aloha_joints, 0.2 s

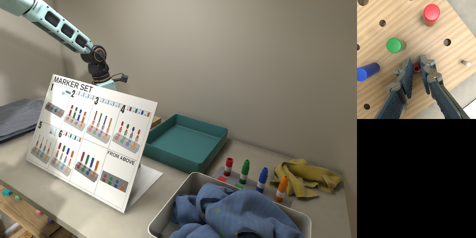R joints -40 60 -36 83 35 38 24, 637 139 51, 21 -11 -97, -48 -88 0, 15. Torso joints 395. Base. Camera -10 -490 494, 80 41 -44, 49 -87 6
[-0.701, 1.046, -0.633, 1.456, 0.604, 0.656, 0.420, 0.11, 0.395, 0.000, 0.000, 0.000]

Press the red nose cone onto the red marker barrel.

[-0.701, 1.045, -0.633, 1.456, 0.604, 0.657, 0.420, 0.06, 0.395, 0.000, 0.000, 0.000]
